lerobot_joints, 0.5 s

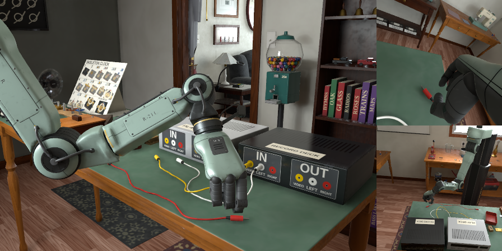R joints -9 20 99 -33 -106 72, 631 -9 42, 6 10 -99, 29 -95 -8, 8, tips 22 37 128, 23 76 131, 8 52 89, -13 48 80. Torso joints 640. Base. Camera 567 -685 405, -4 97 -26, 100 4 -1
{"j1.pos": -9.4, "j2.pos": 19.6, "j3.pos": 98.9, "j4.pos": -33.0, "j5.pos": -106.3, "j6.pos": 71.5, "grip.pos": 7, "thumb_x.pos": 22.1, "thumb_y.pos": 36.8, "thumb_z.pos": 128.5, "index_x.pos": 23.4, "index_y.pos": 76.4, "index_z.pos": 130.7, "middle_x.pos": 7.8, "middle_y.pos": 51.9, "middle_z.pos": 89.0, "ring_x.pos": -13.3, "ring_y.pos": 48.1, "ring_z.pos": 79.6, "t1.pos": 639.8, "forward.pos": 0.0, "left.pos": 0.0, "turn_left.pos": 0.0}

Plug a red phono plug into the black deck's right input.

{"j1.pos": -13.3, "j2.pos": 16.6, "j3.pos": 97.7, "j4.pos": -40.5, "j5.pos": -104.2, "j6.pos": 92.8, "grip.pos": 7, "thumb_x.pos": 22.2, "thumb_y.pos": 36.8, "thumb_z.pos": 128.5, "index_x.pos": 23.1, "index_y.pos": 75.8, "index_z.pos": 130.6, "middle_x.pos": 7.8, "middle_y.pos": 52.2, "middle_z.pos": 88.7, "ring_x.pos": -13.3, "ring_y.pos": 48.1, "ring_z.pos": 79.8, "t1.pos": 639.8, "forward.pos": 0.0, "left.pos": 0.0, "turn_left.pos": 0.0}
